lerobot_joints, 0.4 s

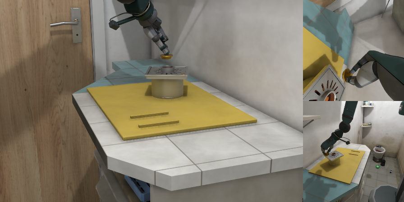R joints -35 72 89 -29 -43, 587 354 983, 48 -17 -86, 37 93 3, 2, tips 15 34 124, 16 58 125, 6 45 64. Torso joints 936. Base. Camera 276 -839 1186, 21 94 -28, 98 -22 -1
{"j1.pos": -35.0, "j2.pos": 71.7, "j3.pos": 89.2, "j4.pos": -28.7, "j5.pos": -43.3, "grip.pos": 2, "thumb_x.pos": 15.0, "thumb_y.pos": 34.4, "thumb_z.pos": 124.2, "index_x.pos": 15.8, "index_y.pos": 58.0, "index_z.pos": 125.4, "middle_x.pos": 6.4, "middle_y.pos": 44.8, "middle_z.pos": 63.7, "t1.pos": 935.5, "forward.pos": 0.0, "left.pos": 0.0, "turn_left.pos": 0.0}

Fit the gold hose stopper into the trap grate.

{"j1.pos": -31.0, "j2.pos": 68.7, "j3.pos": 98.3, "j4.pos": -34.6, "j5.pos": -43.5, "grip.pos": 0, "thumb_x.pos": 17.0, "thumb_y.pos": 46.8, "thumb_z.pos": 119.8, "index_x.pos": 18.2, "index_y.pos": 46.5, "index_z.pos": 121.1, "middle_x.pos": 6.3, "middle_y.pos": 44.8, "middle_z.pos": 63.5, "t1.pos": 935.5, "forward.pos": 0.0, "left.pos": 0.0, "turn_left.pos": 0.0}
